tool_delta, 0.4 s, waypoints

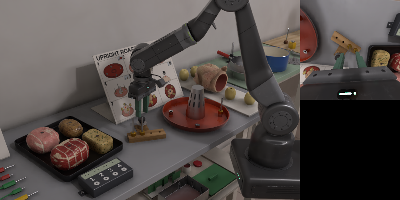R -16 641 1184, 0 100 0, -58 0 -82, 36. Camera 763, 1 45 89, 100 -2 0

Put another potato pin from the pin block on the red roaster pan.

R500498544500500449500
